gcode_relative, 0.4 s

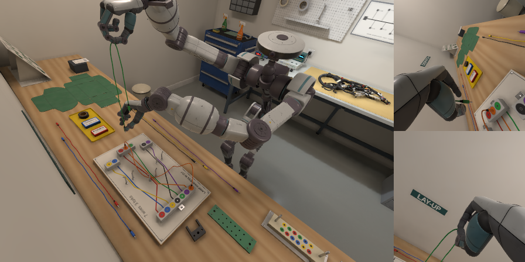R 920 -282 563, 42 0 -91, 91 1 42, 0, tips 24 50 134, 28 64 135, 9 55 78. L 928 -306 185, 60 -10 -79, 0 99 -12, 10, tips 22 -36 153, 23 -80 155, 9 -54 93. Base. Camera 1207 352 777, -59 -45 -67, -68 72 11

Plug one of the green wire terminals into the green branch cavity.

T1 G91 G1 X0.0 Y0.0 Z0.0 A0.0 B0.0 C0.0 S0.5
T2 G91 G1 X1.9 Y-0.1 Z-0.1 A0.0 B0.0 C0.0 S1.6
T2 M100 (thumb) 0.1 -5.9 0.0
T2 M100 (index) 1.3 5.5 0.2
